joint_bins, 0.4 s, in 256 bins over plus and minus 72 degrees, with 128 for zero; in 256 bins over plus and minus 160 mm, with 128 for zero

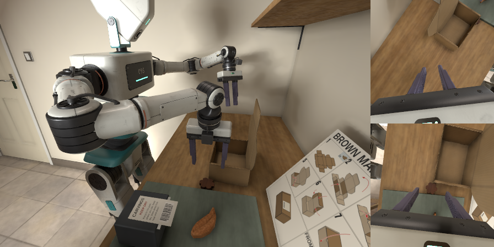R joints 86 47 -86 100 -85 82 -40, 470 -174 118, -1 21 -98, 100 4 0, 88. L joints 82 53 -65 96 -89 92 -5, 520 246 202, 17 -24 -96, -73 -69 5, 40. Torso joints 391. Base. Camera 540 -683 493, -26 87 -41, 96 28 -1

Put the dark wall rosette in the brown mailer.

120 127 125 128 121 120 128 167 128 128 128 128 128 128 128 80 128 128 128 128
